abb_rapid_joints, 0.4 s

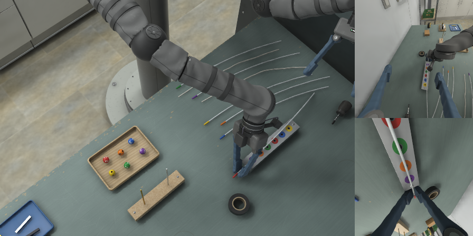R joints 79 -7 -106 37 -142 87 -69, 733 -52 24, 37 -34 -86, 93 19 33, 5. L joints 57 -1 25 81 150 150 -136, 702 211 289, 43 -68 -60, -90 -35 -26, 124. Camera 1053 -427 1332, -39 20 -90, 47 88 -1
T_ROB_R: MoveAbsJ [78.9,-7.0,-106.4,36.6,-141.9,87.2,-68.7], vmax, fine, tool0;
T_ROB_R: g_MoveTo 5.0;
T_ROB_L: MoveAbsJ [56.7,-1.4,24.9,81.3,150.1,150.4,-136.0], vmax, fine, tool0;
T_ROB_L: g_MoveTo 124.0;

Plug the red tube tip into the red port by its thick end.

T_ROB_R: MoveAbsJ [79.4,-6.7,-106.4,37.4,-141.8,87.6,-68.7], vmax, fine, tool0;
T_ROB_R: g_MoveTo 0.0;
